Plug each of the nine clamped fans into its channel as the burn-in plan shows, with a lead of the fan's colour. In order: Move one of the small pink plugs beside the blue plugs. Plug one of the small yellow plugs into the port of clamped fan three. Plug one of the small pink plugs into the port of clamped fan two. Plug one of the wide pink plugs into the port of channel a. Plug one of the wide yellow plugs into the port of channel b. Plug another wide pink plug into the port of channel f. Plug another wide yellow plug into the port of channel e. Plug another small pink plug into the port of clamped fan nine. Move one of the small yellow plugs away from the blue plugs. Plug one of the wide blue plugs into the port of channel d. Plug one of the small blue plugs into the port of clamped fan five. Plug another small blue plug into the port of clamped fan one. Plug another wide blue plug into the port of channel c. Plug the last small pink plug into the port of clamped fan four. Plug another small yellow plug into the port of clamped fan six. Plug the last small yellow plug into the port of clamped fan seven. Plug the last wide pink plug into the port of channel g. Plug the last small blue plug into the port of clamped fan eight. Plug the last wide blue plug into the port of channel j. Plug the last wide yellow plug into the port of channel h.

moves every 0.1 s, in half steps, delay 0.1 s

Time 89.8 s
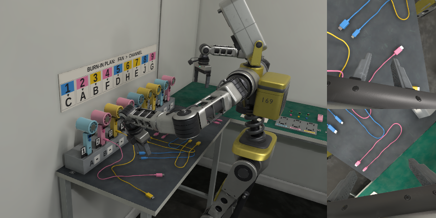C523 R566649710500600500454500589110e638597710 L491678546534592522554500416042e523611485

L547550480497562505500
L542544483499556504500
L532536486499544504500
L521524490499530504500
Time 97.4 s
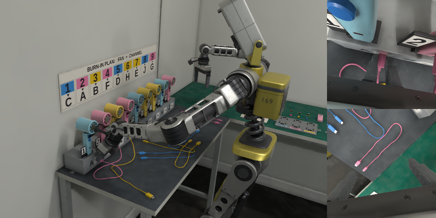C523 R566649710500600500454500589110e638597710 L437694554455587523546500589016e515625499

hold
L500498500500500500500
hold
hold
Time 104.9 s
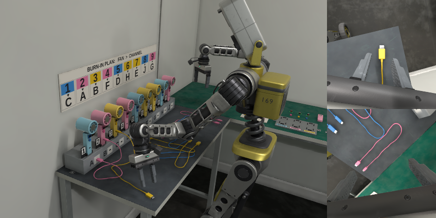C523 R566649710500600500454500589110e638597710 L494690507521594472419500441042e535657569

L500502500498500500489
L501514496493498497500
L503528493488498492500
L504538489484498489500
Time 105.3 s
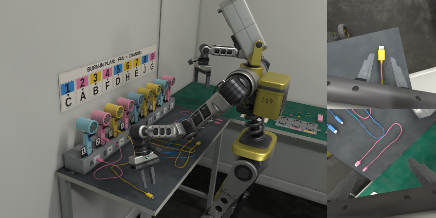C523 R566649710500600500454500589110e638597710 L494692506523592469420500440031e535658569

L504542489484498487500
L503538491488498492500
L501530496
L502516498
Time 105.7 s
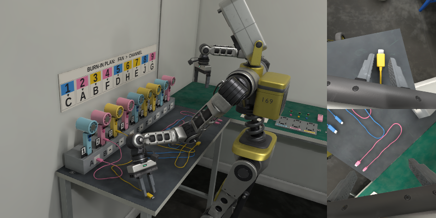C523 R566649710500600500454500589110e638597710 L495701504530587460421500439031e538660567

hold
L500504500500500500493
hold
hold
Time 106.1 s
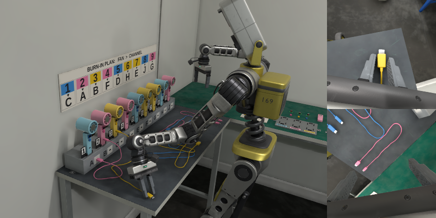C523 R566649710500600500454500589110e638597710 L495701505531586460421500439024e538660567

hold
L500504498500500500495
hold
hold
L500504500502502502490
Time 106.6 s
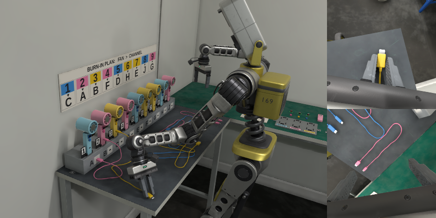C523 R566649710500600500454500589110e638597710 L495701504531586460421500439019e538660567

L500504500502502502490
L500504500500500500492
L500504500500500500492
L500504500502500500492
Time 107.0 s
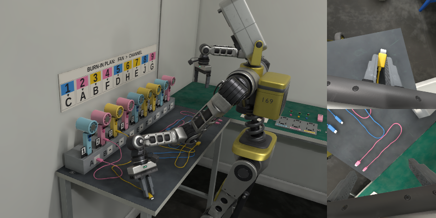C523 R566649710500600500454500589110e638597710 L495701504530586460421500439016e538660567

hold
hold
Le508510488
Le519524468
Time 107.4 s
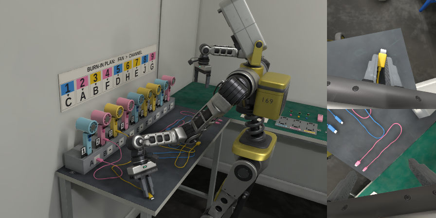C523 R566649710500600500454500589110e638597710 L495701504531586460421500439016e538660567

Le526530453
Le527528445
Le526526441
Le524522439
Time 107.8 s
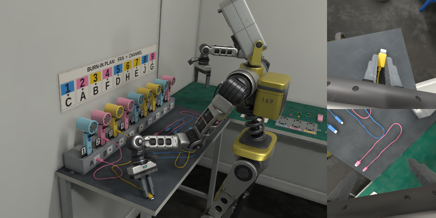C523 R566649710500600500454500589110e638597710 L495701504531587460421500439016e544667554

L498500500e518516448
L498482502500500500500e503504479
L495462505500502500500e491496508
L492454514500512500500e490492526
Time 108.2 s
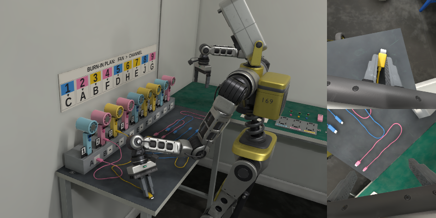C523 R566649710500600500454500589110e638597710 L495700504531586460421500439016e545669548

L488456522500524500500e497494531
L481460534498540500500e510498523
L475462545498552500500
L472462551498560498500
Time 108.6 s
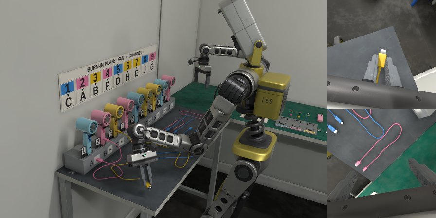C523 R566649710500600500454500589110e638597710 L492690510522587455411499455016e545668553

L471464554500566498500
L471470554500566500500
L471476554500566500500
L471482554500566500500e520510488
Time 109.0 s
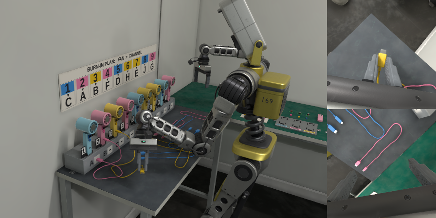C523 R566649710500600500454500589110e638597710 L485682523495586449400499509016e552670555

L471488554500566500500
L471492554498566500500
L471498556500566500500
L471502554500566500500
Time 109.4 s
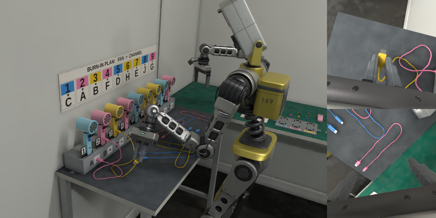C523 R566649710500600500454500589110e638597710 L480679534473585455414500551016e555671553

L469502554500566500500e512504488
L469504554500566502500
L471510556500566502500
L471516554500566500500
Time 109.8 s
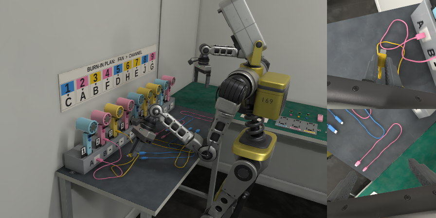C523 R566649710500600500454500589110e638597710 L472680547453585477456500590016e558672548

L471520554500566500500
L471524554500566502500e488500451
L471530554500566502500e483496446
L472532551502564500500
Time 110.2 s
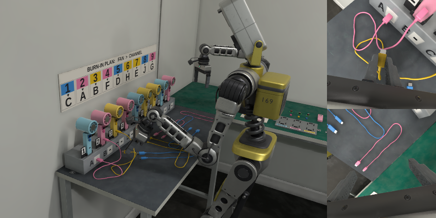C523 R566649710500600500454500589110e638597710 L466685560447585502506501600016e555672538

L472530547502556500500
L467526542500542500500
L463524535500528500500
L462520527
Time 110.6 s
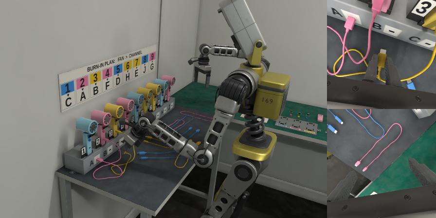C523 R566649710500600500454500589110e638597710 L459691570452585522543501591016e548670535

L467514518500504502500
L481506509
hold
hold
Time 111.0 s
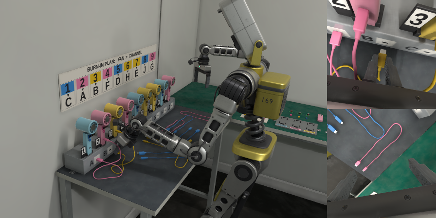C523 R566649710500600500454500589110e638597710 L453694573452584524546501589016e544669536

hold
L496500503502500498500
L493498505501498496500
L489498506499498496500
L489500506
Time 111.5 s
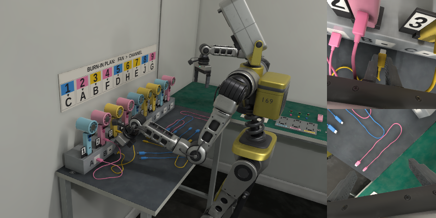C523 R566649710500600500454500589110e638597710 L452694574454585524545499589016e542668538

L489502504
L490504504
L489504506
L489500506
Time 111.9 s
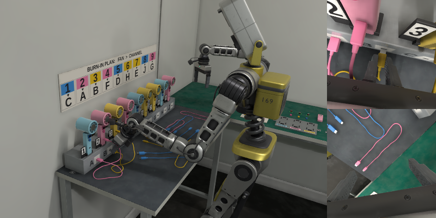C523 R566649710500600500454500589110e638597710 L450694575454586524545499589016e540667539

L487500506
L483500507
L483500509
L481500509
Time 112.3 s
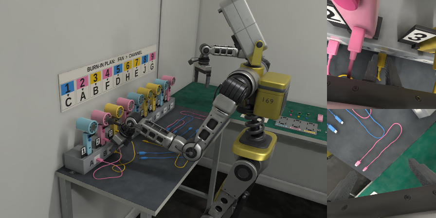C523 R566649710500600500454500589110e638597710 L449694576455586523545499589016e538666540

L485500507
hold
L494500503
L500500500
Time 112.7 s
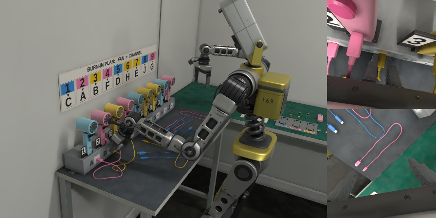C523 R566649710500600500454500589110e638597710 L448694576455586523545500589016e538666540

L502500498
L506500497
hold
hold
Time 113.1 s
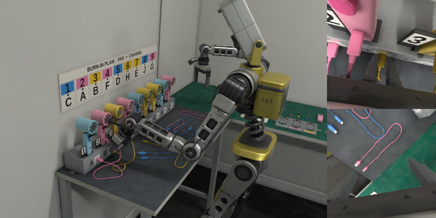C523 R566649710500600500454500589110e638597711 L448694576454585524545499589016e539666539

hold
L502498500500500500500
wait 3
L500500500
hold
hold
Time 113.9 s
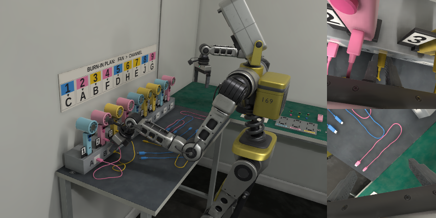C523 R566649710500600500454500589110e638597710 L448694576453585524545499589016e539666539

hold
L500500500500500500513
hold
hold
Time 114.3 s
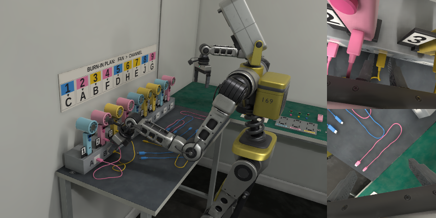C523 R566649710500600500454500589110e638597710 L448694576454585524545499589029e539666539

hold
R497502496500500500460 L502496500
R487508486498498502460 L509484494
R475516472499496504460 L518466489
R458526454497496505467 L531444480500502498500
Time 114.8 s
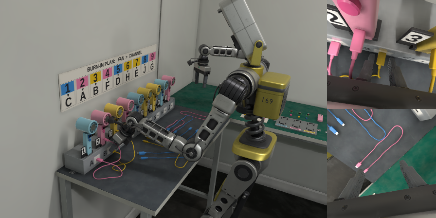C523 R563651707498600499453500588066e636597711 L450690575453585524545500589029e540667538

R443536437495494507500 L545432468499508494513
R432546422493490509500 L556436450496518490500
R424550414494488511500 L566446434491530485500
R420550412494490511500e422516493 L572450421487538482500e489480425
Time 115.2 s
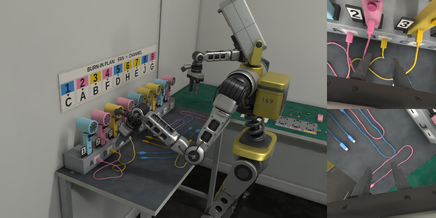C523 R550659693493600495448500585042e626600711 L460678567460588527554499584042e541667533

R420550412492490512500e419516488 L577450414484542480500e487462389
R422550412492490512500 L580448411482544481500e491440362
R422550412492490512500 L582448411481544483500e500422356
R420550414494490511500 L580450411479544485500e511408364
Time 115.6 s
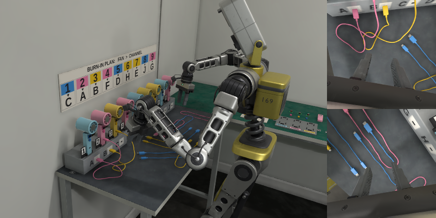C523 R533670673486598489441501581042e608604709 L477666548480595524577500563042e539659509

R420550414494490511500 L581450413479544485500e523398376
R420550412492490512500 L581448413479544485500e535400397
R423550416492490512500 L579450417478542490500e543414422
R430546423492490512500 L569456429480536491500e545428442
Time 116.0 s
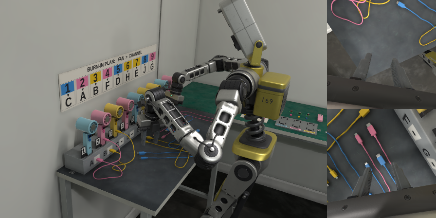C523 R513683651479596481434501575042e585614697 L497654526496599510595500532042e547634479

R438538434493492509500 L555464442483530493500e541436454
R453526453495494507500 L537474457487522496500e533450468
R471518471497496505500 L524484474491514497500e523466480
R486508488 L512492488496508499500e510482490
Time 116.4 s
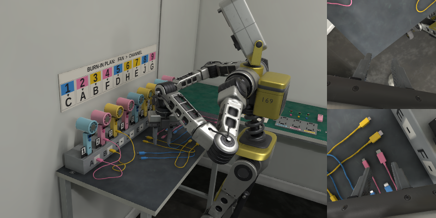C523 R503689641476594476430500572042e577619689 L506648517500600502599500516042e553625473

hold
hold
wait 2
R498502500500500500489
R498508498497498505500
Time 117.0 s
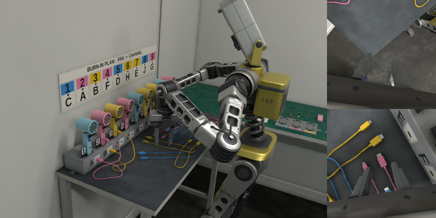C523 R502690640475594476430500572042e576620688 L507648516500600500599500513042e555623471

R495516497493496507500
R493528495490496512500
R490536491486494515500
R493534493488496512500
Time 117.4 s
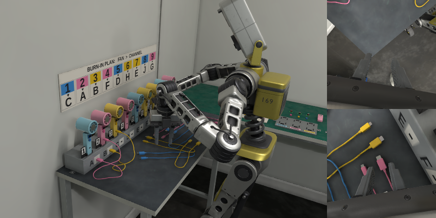C523 R501694639471591471429500570031e578624688 L507648516500600500599500514042e555623471

R495526497491498508500
R495522497
R497520496
R500512498
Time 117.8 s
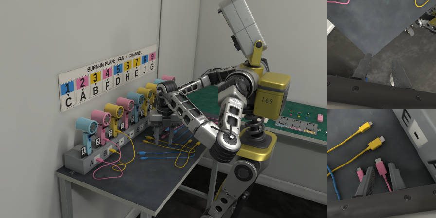C523 R500701638466587464427500568031e580630687 L507648516500600500599500514042e555623471

hold
R500502500
R500502500500500500493
hold
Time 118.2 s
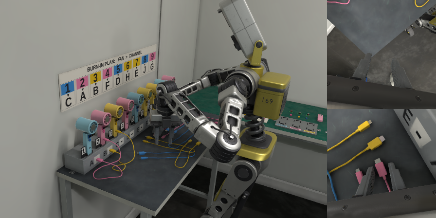C523 R500701638466587464427500568031e580630686 L507648516500600500599500514042e555623471

hold
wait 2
R500502498500498500496
hold
hold
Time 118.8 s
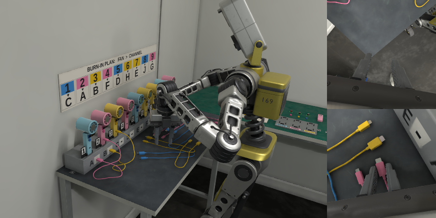C523 R500701638466587464427499568020e580630686 L507648516500600500599500514042e555623471

hold
R500502500500500500481
hold
hold
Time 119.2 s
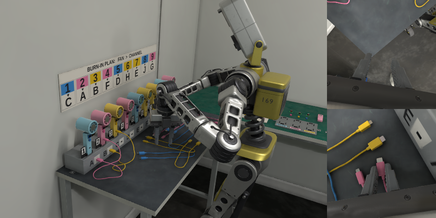C523 R500701637466587463426500568016e580630686 L507648516500600500599500514042e555623471

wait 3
R500484502
R503468506
R504460511500506500500
R508462521500514500500
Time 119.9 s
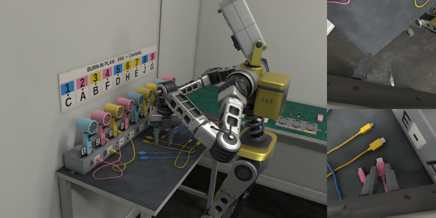C523 R500696639465587464428499569016e581628689 L507648516500600500599500514042e555623471

R512470536500528500500
R517482552498540500500e537480536
R523488565498550502500
R525488573500558500500
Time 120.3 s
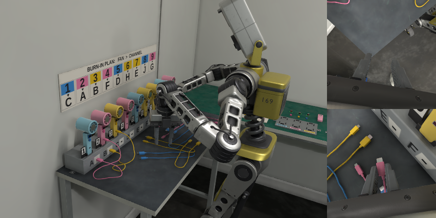C523 R504691650456586475450499587016e589624697 L506648516500600500599500514042e555623471

R525490577500562500500
R525494573500560500500
R520498559498558500500
R513498540500554500500
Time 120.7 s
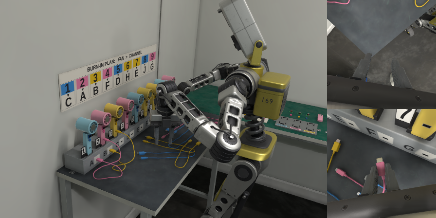C523 R509689665449586497494500600016e598625701 L507648516500600500599500514042e555623471

R501502506500552500500
R487504474500552500500
R480506457500548502500
R478508455500540502500e445524453
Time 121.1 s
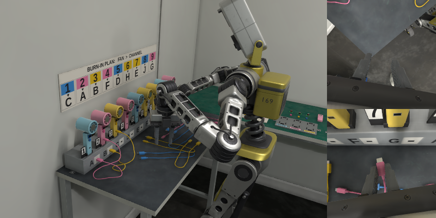C523 R508690662451586516532500595016e592631695 L506648516500600500599500514042e555623471

R471510473500528500500
R466514492500516500500 L500500500
R466514506500508500500
R469512511
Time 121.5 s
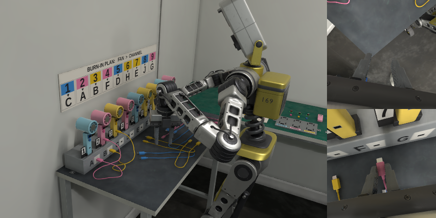C523 R501693659454586524546500589016e583633687 L506648516500600500599500514042e555623471

R481506509
hold
hold
hold
R496500503
